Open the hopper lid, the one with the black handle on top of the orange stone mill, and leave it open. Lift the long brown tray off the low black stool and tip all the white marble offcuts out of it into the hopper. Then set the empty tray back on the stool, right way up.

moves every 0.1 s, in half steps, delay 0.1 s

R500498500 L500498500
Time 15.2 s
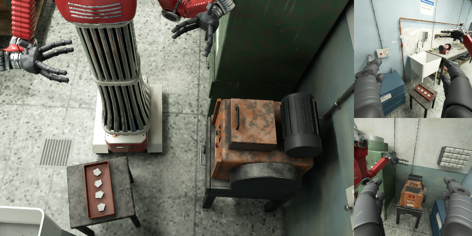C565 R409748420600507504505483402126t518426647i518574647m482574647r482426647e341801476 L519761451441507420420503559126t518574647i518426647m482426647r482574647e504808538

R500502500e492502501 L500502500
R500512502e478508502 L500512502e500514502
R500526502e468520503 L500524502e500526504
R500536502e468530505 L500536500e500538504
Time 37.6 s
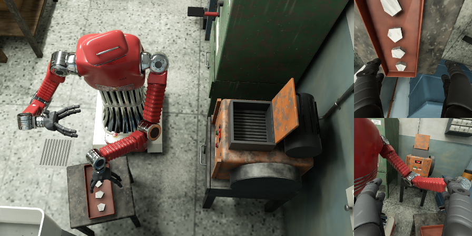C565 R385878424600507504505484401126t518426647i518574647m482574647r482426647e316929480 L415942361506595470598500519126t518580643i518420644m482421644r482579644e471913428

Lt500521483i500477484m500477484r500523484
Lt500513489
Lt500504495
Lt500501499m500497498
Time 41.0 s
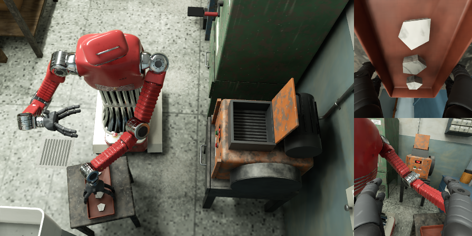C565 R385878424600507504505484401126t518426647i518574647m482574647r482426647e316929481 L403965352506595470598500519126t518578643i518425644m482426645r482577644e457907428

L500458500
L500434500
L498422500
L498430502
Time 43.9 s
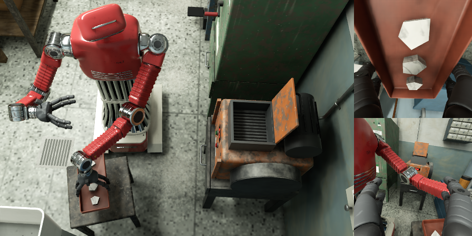C565 R384853424600507504505483402126t518426647i518574647m482574647r482426647e321905480 L403923352506595470598500519126t518578642i518425644m482426645r482577644e453873432

L515444509
L532426515502502500500t500480507i500531507m500545506
L550416521
L565414526502502500500
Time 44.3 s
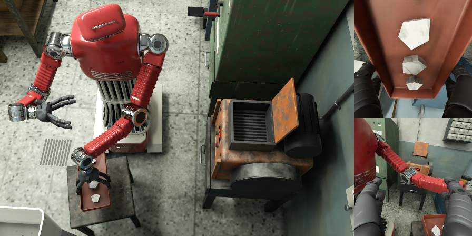C565 R384853424600507504505483402126t518426647i518574647m482574647r482426647e321905480 L408912354506595469598500518126t518578642i518425644m482426645r482577644e459876431

L571416531
L574422533502502500500
L575426531e567502487
L573432529500502500500e601472468
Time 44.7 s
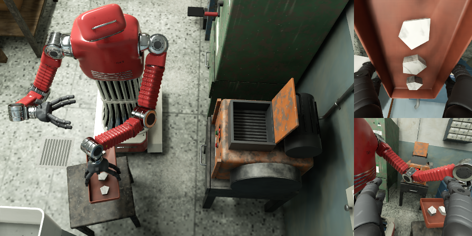C565 R384853424600507504505483402126t518426647i518574647m482574647r482426647e321905480 L422896360504595469599500516126t518578643i518425644m482426645r482577644e472879429

L571436527e627444460
L575438531i500530507m500546506r500456508e631428465
L582436532504500500500e622428478
L584436534e611432489
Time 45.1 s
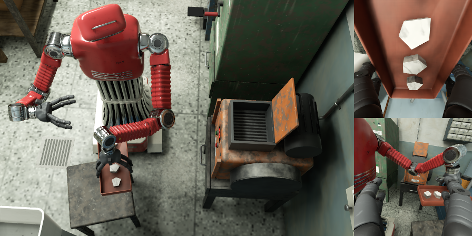C565 R384853424600507504505483402126t518426647i518574647m482574647r482426647e321905481 L438883366505595468599500515126t519578643i518425644m482426645r482577644e498866423

L588434534504502502500e606436500
L590434533e599440510
L590436533e598434519
L588440534502500500500e599422525
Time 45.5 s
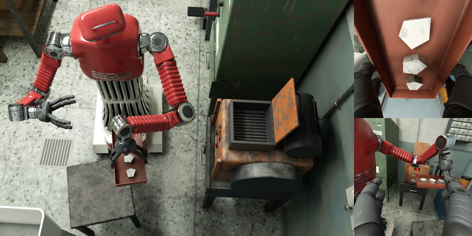C565 R384853424600507504505483402126t518426647i518574647m482574647r482426647e321905481 L456871373504595469599501514126t519578643i518425644m482426645r482577644e520853425

L589440531502500500500e600418534
L589440531502502500500t500480506m500547506e599416547
L590440533e590416556
L592442533e585420566
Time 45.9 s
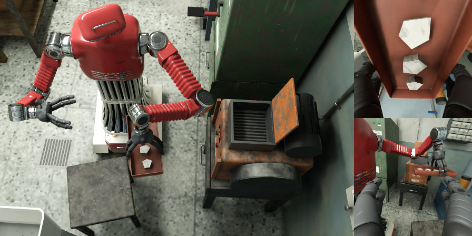C565 R385853424600507504505483402126t518426647i518574647m482574647r482426647e321905480 L475860380504595468599500512126t519578642i518425644m482426645r482577644e541836434

L593444531e580424575
L593446531504502502500e567446574
L593448529e555474567
L595452525502502500500e549488566
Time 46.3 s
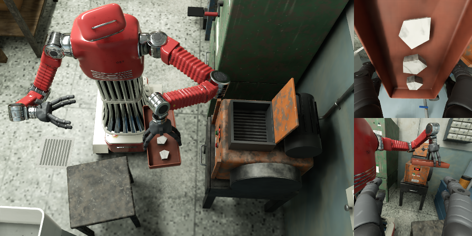C565 R384853424600507504505483402126t518426647i518574647m482574647r482426647e321905480 L495849386503595469599501511126t519578642i518425644m482426645r482577644e556824450

L592456521
L582462516t500481506i500529507m500548506
L561474512502502500500
L535486505
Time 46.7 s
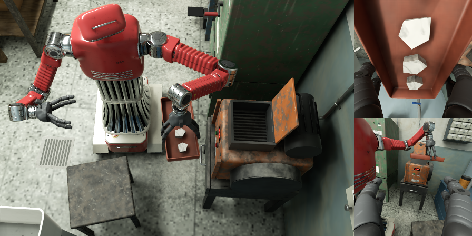C565 R385853424600507504505483402126t518426647i518574647m482574647r482426647e321905480 L514841390502595469599501510126t519578642i518425644m482426645r482577644e563823461

L514492503
hold
hold
L518484498497498492500
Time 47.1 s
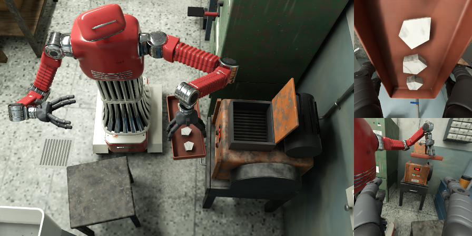C565 R385853424600507504505483402126t518426647i518574647m482574647r482426647e321905480 L517841390502595470600501510126t519578642i518425644m482426645r482577644e563824462

L542474496493494487500
L568464493490492481500i500528507m500549506r500455508
L584458494488492475500
L592454495487490473500
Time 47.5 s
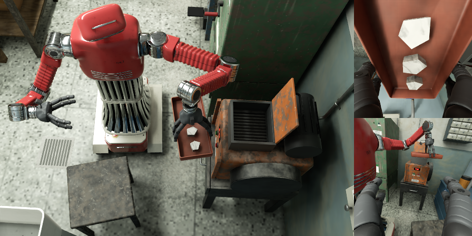C565 R385853424600507504505483402126t518426647i518574647m482574647r482426647e321905480 L528836389514592464599491514126t519578642i518425644m482426645r482577644e565822465

L594452499487488471500
L596454499487488471500
L597454501487490469500e513492529
L597456505489490469500e509496533
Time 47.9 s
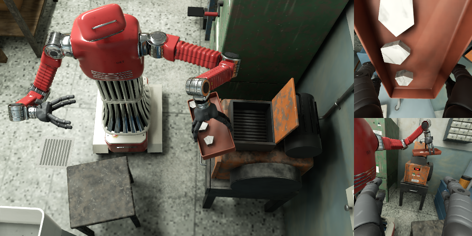C565 R384853424600507504505483402126t518426647i518574647m482574647r482426647e321905480 L549827387535583457593472523126t519578642i518425644m482426645r482577644e567821471

L595456509489488469500e511498533
L593458509489488467500m500550506
L594456511489488465500
L592460513489488467500
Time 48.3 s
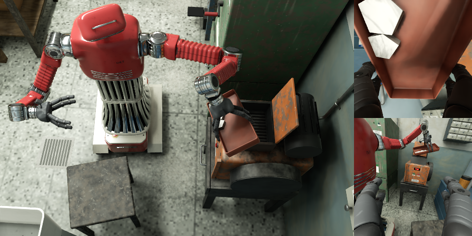C565 R385853424600507504505483402126t518426647i518574647m482574647r482426647e321905480 L570818389558568454582453534126t519578642i518425644m482426645r482577644e570821478

L588462512489488467500
L583464506489490467500
L575464503487492467500
L562466502485492467500
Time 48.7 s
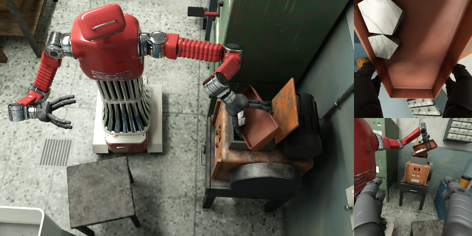C565 R385853424600507504505483402126t518426647i518574647m482574647r482426647e321905480 L589810390575547454565439545126t519578642i518425644m482426645r482577644e571824484

L551468503485492467500t499482506m500551506
L537472504483494468500
L527474505483494468500
L517478510485496467500
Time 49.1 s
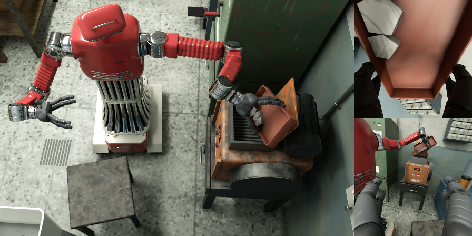C565 R385853424600507504505483402126t518426647i518574647m482574647r482426647e321905480 L600804391586521454546431556126t518578642i518425644m482426645r482577644e572826489

L509480513485498465500
L498486516485498465500
L487490515487498467500
L479496512489500465500
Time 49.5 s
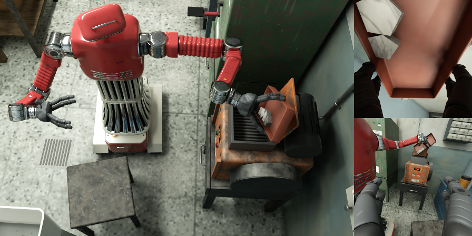C565 R385853424600507504505483402126t518426647i518574647m482574647r482426647e321905480 L601800393589494456527429565126t518578642i518425644m482426645r482577644e573828495

L475498510491500465500i500527507m500552505
L471500511493500467500
L467498509493500469500
L465500507493500471500
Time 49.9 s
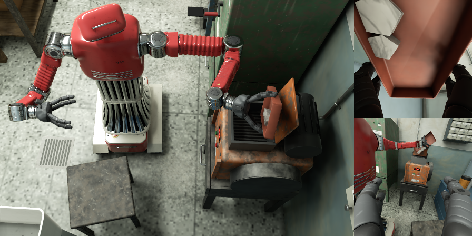C565 R385853424600507504505483402126t518426647i518574647m482574647r482426647e321905480 L596800395585469457510429570126t518578642i518425643m482426645r482577644e573829497

L465502507493500471500
L465506507493500473500
L465508509493500473500
L467508509493500473500
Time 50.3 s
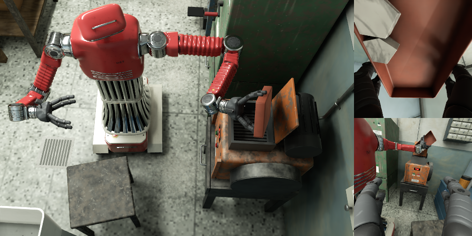C565 R385853424600507504505483402126t518426647i518574647m482574647r482426647e321905480 L588802396576450459496433574126t518578642i518425643m482426645r482577644e573830497

L467510507495500472500
L467516507495500472500
L467518507493500473500
L469520507493500473500
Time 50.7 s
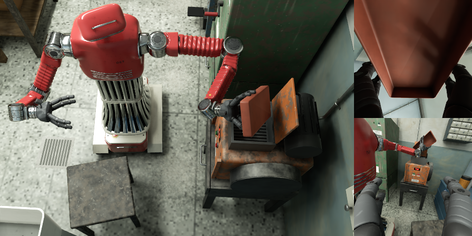C565 R384853424600507504505483402126t518426647i518574647m482574647r482426647e321905480 L580805398564434461483438577126t518578642i518425643m482426645r482577644e573831495

L471520507493500473500
L477516506494500477500
L484512504496500484500t500483506m500553505r500454508
L492506503499500492500
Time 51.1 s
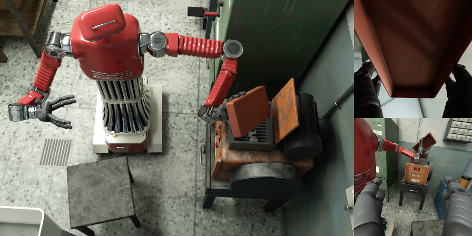C565 R385853424600507504505483402126t518426647i518574647m482574647r482426647e321905480 L574809399551422465472446580126t518578642i518425643m482426645r482577644e573833493

L498498502500500496500
hold
hold
hold
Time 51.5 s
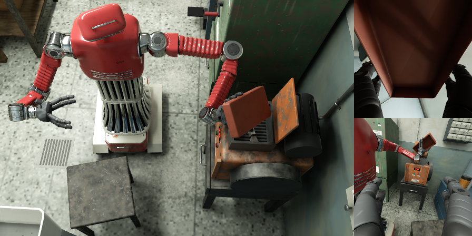C565 R385853424600507504505483402126t518426647i518574647m482574647r482426647e321905480 L573809399549420465471447580126t518579642i518425643m482426645r482577644e573833493

hold
hold
L500494502i500526507
hold
L500496502498500500500
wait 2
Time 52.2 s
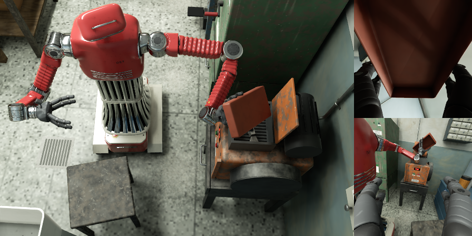C565 R385853424600507504505483402126t518426647i518574647m482574647r482426647e321905480 L573809399549420466471448580126t518579642i518425643m482426645r482577644e573833493

L516482500506500516500
L536466497509500531500
L558452492513500549500
L575454489516500559500
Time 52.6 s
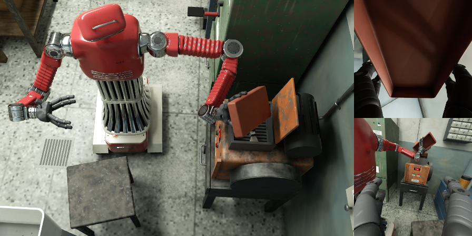C565 R384853424600507504505483402126t518426647i518574647m482574647r482426647e321905480 L579805398561430462480440578126t518579642i518425643m482426645r482577644e573831496

L581462488516500565500
L581472486517500567500
L569482485519500567500
L551492485521500566500
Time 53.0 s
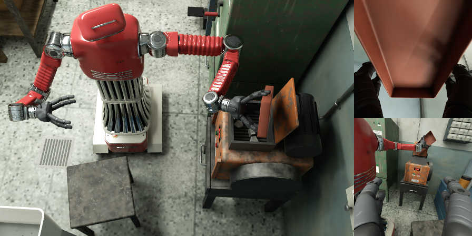C565 R384853424600507504505483402126t518426647i518574647m482574647r482426647e321905480 L597800395585470457511430570126t518579642i518425643m482426645r482577644e573828497

L522504482525502566500
Re498500500 L494516480528504564500t500484505i500525506e493482450
L461528488532508561500
L433536496532512561500
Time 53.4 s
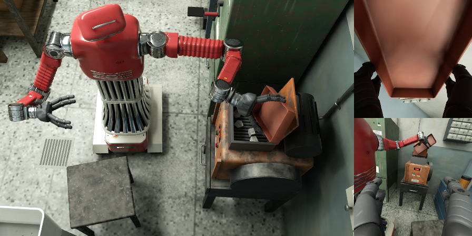C565 R385853424600507504505483402126t518426647i518574647m482574647r482426647e321905480 L600804391587520454545431557126t518578642i518425643m482426646r482577644e572825488

L407542499527512554500
L393542498523512546500
L389540493518514542500
L389540491516514543500e486490463
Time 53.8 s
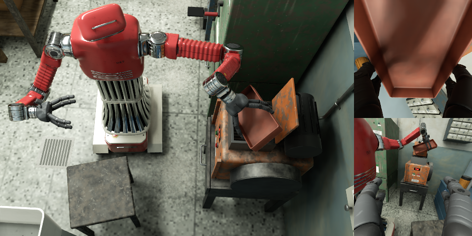C565 R385853424600507504505483402126t518426647i518574647m482574647r482426647e321905480 L579814390567558454574445539126t518578642i518425643m482426646r482577644e570822479

L393540492514512541500e487490465
L389542493514512539500e486494463
L387542497516512537500e486500463
L388542501515512535500e487500465
